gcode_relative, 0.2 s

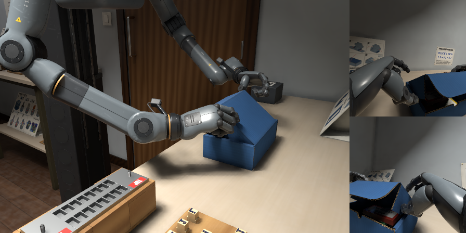R 480 -156 104, 53 67 -51, 77 -13 63, 17, tips 17 24 124, 26 72 125, 6 44 73, -13 41 65. L 526 83 119, 10 -81 -58, -89 19 -42, 45, tips 16 -4 124, 27 -88 125, 6 -44 75, -13 -41 66. Base. Camera 577 -831 376, -32 88 -34, 94 33 -1

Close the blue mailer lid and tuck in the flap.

T1 G91 G1 X0.0 Y0.0 Z0.0 A0.0 B0.0 C0.0 S15.7
T1 M100 (middle) 0.0 -0.1 1.8
T2 G91 G1 X-5.9 Y1.0 Z6.2 A2.0 B7.9 C1.5 S46.7
